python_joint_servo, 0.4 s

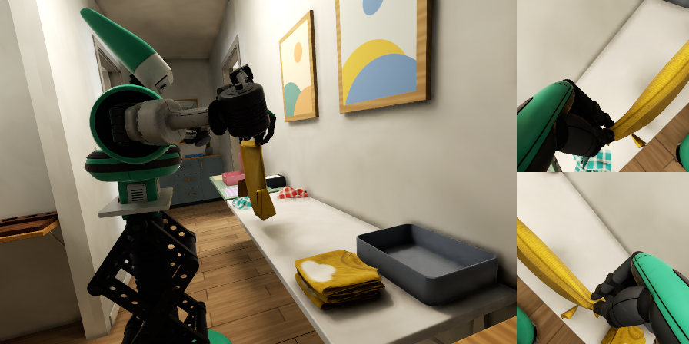R joints 90 38 -63 119 79 -103 60, 388 -61 374, -24 -7 -97, 94 25 -25, 0, tips 13 40 124, 22 50 126, 3 52 125, -12 47 122, -28 49 109. L joints 76 53 -46 125 80 -107 49, 383 159 374, -24 6 -97, -94 22 25, 0, tips 15 -37 125, 22 -50 126, 2 -47 124, -12 -47 122, -28 -49 109. Torso joints 329. Base. Camera 140 -914 408, 26 95 -16, 96 -28 -9
right.servo_j([1.575, 0.667, -1.101, 2.069, 1.386, -1.802, 1.047])
right.gripper.move(0.000)
right.move_thumb(0.013, 0.040, 0.124)
right.move_index(0.022, 0.050, 0.126)
right.move_middle(0.003, 0.052, 0.125)
right.move_ring(-0.012, 0.047, 0.122)
right.move_little(-0.028, 0.049, 0.109)
left.servo_j([1.332, 0.921, -0.806, 2.180, 1.393, -1.867, 0.860])
left.gripper.move(0.000)
left.move_thumb(0.015, -0.037, 0.125)
left.move_index(0.022, -0.050, 0.126)
left.move_middle(0.002, -0.047, 0.124)
left.move_ring(-0.012, -0.047, 0.122)
left.move_little(-0.028, -0.049, 0.109)
torso.move(0.329)
base.move(0.000, 0.000, 0.000)

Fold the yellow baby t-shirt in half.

right.move_thumb(0.021, 0.078, 0.102)
right.move_index(0.018, 0.028, 0.114)
right.move_middle(0.005, 0.040, 0.119)
right.move_little(-0.027, 0.049, 0.109)
left.servo_j([1.332, 0.921, -0.805, 2.179, 1.392, -1.867, 0.859])
left.move_thumb(0.020, -0.076, 0.103)
left.move_index(0.019, -0.027, 0.113)
left.move_middle(0.006, -0.037, 0.119)
left.move_ring(-0.012, -0.048, 0.122)
